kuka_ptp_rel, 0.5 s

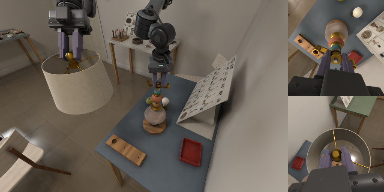R joints 44 0 -19 69 -10 -65 23, 774 -97 1261, 72 9 -69, 14 -99 1, 26. L joints 53 -16 7 31 68 -74 129, 630 167 1068, 0 0 -100, -13 99 0, 26. Torso joints 689. Base. Camera 1105 139 1428, -73 -6 -68, -8 100 0

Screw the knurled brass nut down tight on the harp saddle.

R: PTP_REL {A1 0.02, A2 -0.01, A3 -0.02, A4 -0.06, A5 0.02, A6 0.05, A7 0.00}
R: GRIP(15.0)
L: PTP_REL {A1 -4.05, A2 2.52, A3 -9.08, A4 5.55, A5 -6.07, A6 -8.11, A7 -25.62}
L: GRIP(12.5)
